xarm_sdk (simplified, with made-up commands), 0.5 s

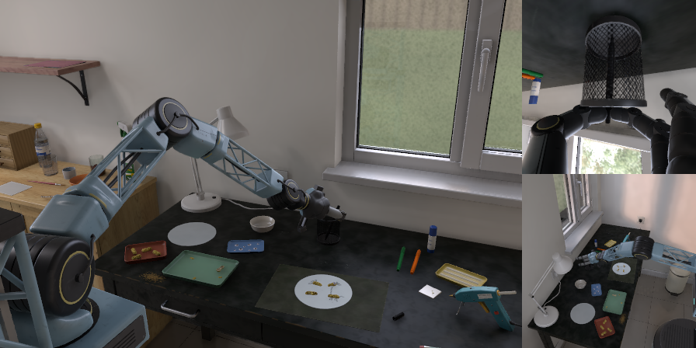R 1065 -181 106, 80 -35 -50, 42 91 4, 4, tips 0 -15 158, 30 94 176, 0 12 160, -30 95 176. Camera -378 -690 865, 81 45 -37, 48 -88 -3
arm.set_servo_cartesian([1065.1, -181.4, 105.6, 175.7, 60.1, 151.6])
arm.set_gripper_position(22)
arm.move_thumb(0.0, -15.4, 157.6)
arm.move_index(30.3, 94.2, 176.0)
arm.move_middle(0.0, 11.8, 160.2)
arm.move_ring(-30.3, 95.5, 176.4)

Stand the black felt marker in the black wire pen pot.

arm.set_servo_cartesian([1059.7, -178.6, 121.8, 175.4, 59.6, 151.3])
arm.set_gripper_position(125)
arm.move_thumb(0.0, -26.7, 158.1)
arm.move_index(30.3, 107.3, 169.6)
arm.move_middle(0.0, 21.6, 160.3)
arm.move_ring(-30.3, 109.0, 169.0)
